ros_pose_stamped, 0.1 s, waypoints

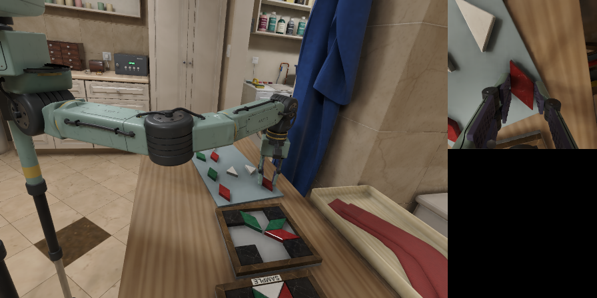R 845 -88 36, 0 0 -100, 92 -40 0, 33. Base. Camera 468 -664 422, 31 86 -40, 95 -30 10
pose: {position: {x: 0.8449, y: -0.0881, z: 0.0357}, orientation: {x: 0.837, y: 0.548, z: 0.000, w: 0.000}}
gripper: {position: 0.0333}
base: {forward: 0.0000, left: 0.0000, turn_left: 0.000}

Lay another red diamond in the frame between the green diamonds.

pose: {position: {x: 0.8373, y: -0.1007, z: 0.0568}, orientation: {x: 0.838, y: 0.545, z: 0.003, w: -0.001}}
gripper: {position: 0.0256}
